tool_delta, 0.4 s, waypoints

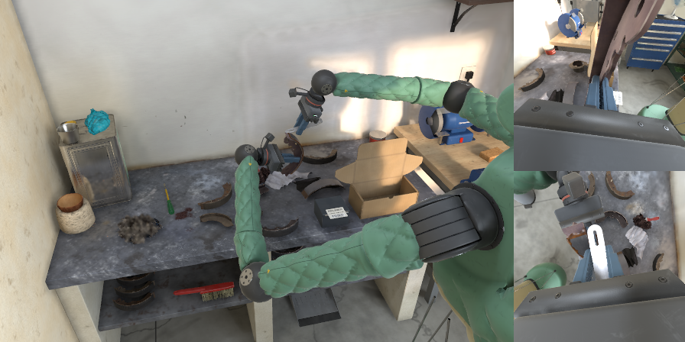R 128 758 1376, -40 91 10, -18 -18 97, 23. L 121 884 1369, 92 27 29, 25 17 -95, 3. Base. Camera 1209, -2 57 82, 100 4 0

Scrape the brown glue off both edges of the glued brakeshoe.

R479500507501507500477 L501500501500500498497 B500500500
